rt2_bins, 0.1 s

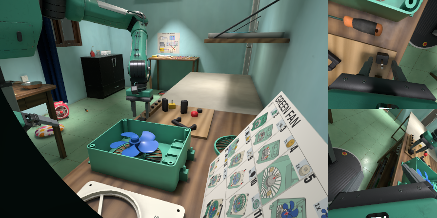R 268 -3 863, -13 81 -57, 60 52 61, 110. L 394 364 818, 0 0 -100, -97 -26 0, 52. Base. Camera 864 -255 1153, -46 81 -37, 87 49 -1

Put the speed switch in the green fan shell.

0 128 128 128 128 128 128 0 128 128 123 128 128 128 134 128 128 128
